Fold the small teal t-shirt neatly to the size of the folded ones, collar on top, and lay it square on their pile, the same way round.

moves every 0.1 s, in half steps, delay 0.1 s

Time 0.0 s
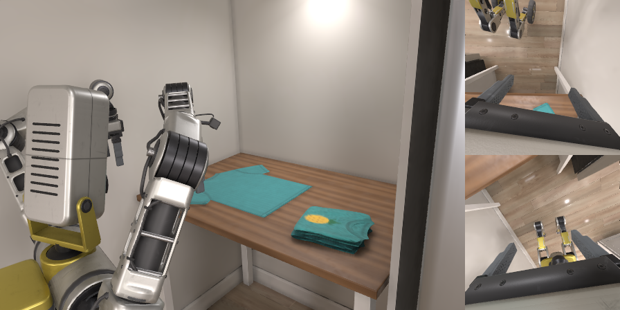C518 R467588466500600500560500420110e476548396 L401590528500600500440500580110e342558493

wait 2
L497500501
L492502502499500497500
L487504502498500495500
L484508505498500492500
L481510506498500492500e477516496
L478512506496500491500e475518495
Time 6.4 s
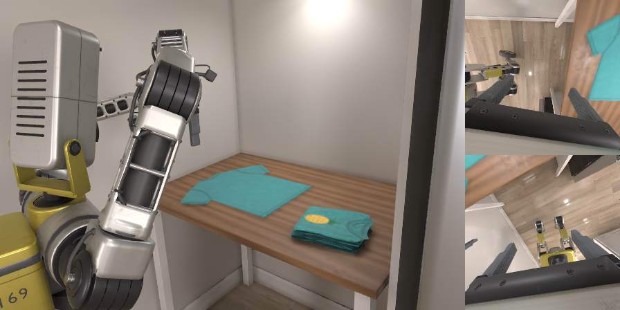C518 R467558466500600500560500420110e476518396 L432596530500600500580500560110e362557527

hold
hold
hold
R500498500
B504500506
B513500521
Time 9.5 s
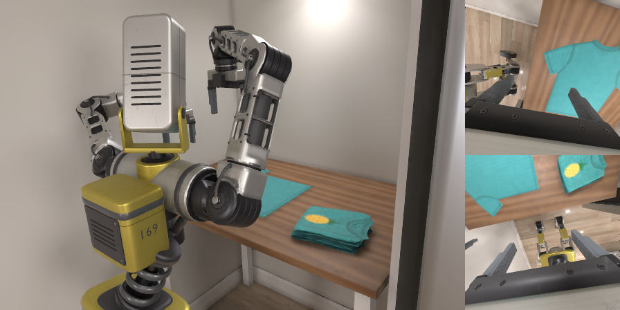C518 R495560524500600500573500432103e518519457 L447597579500600500565500576105e379557560

R536580543500534500500 L501540514
R533576539500534500493e507516524 L499538513500500500493
R532572533500536500500 L500536512
R531570535500536500493 L499534513500500500493
R531570535500534500500 L499536513
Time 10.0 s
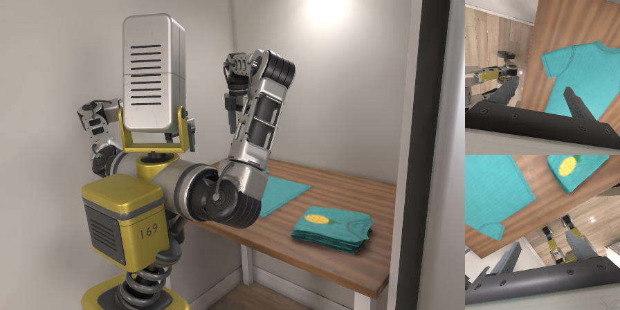C518 R504581534500600499547500412083e521524465 L447607582500600500565500576083e378561561

R528568532501534498493 L500536512500500500493
R525566530501534498500e500520525 L500534509
R524566527502534501494e505524528 L500532509500500500494
R524564527502536501500e515532527 L500534509
R523562524500534500493e521538528 L501534510501500498493
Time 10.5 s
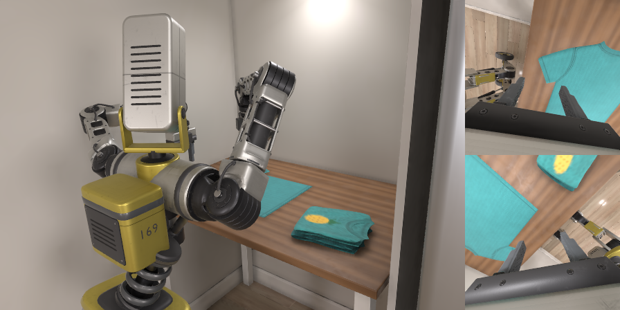C518 R511599542500600500516500401070e523532472 L447617585500600499565501576070e379564562

R520560522501534498500e520538527 L500532509
R518558521501534498493e519538524 L499532506500500500493
R517558519500534500500e517538523 L500532504e502516505
R515558518500534500494e518540521 L500532504502500501494
R513556514500536500500e513536518 L498532504
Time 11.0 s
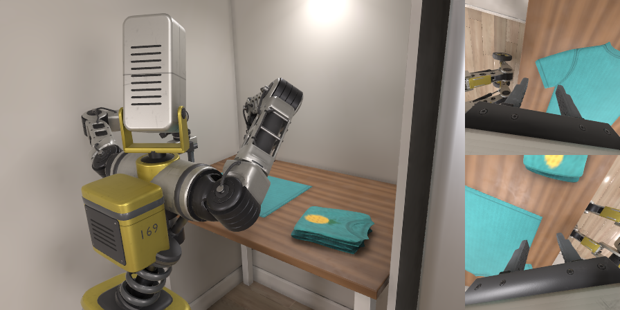C518 R516615548500600499483499401050e528543479 L447626587499600500565500576050e379567563

R509552512500534500495e510532515 L498530504
R508552511501530498500e513534514 L498530504
R509552509501526498496e516538513 L497530501500500500496
R507550508502526501500 L497530501
R507546508502526501496e508530511 L499528502
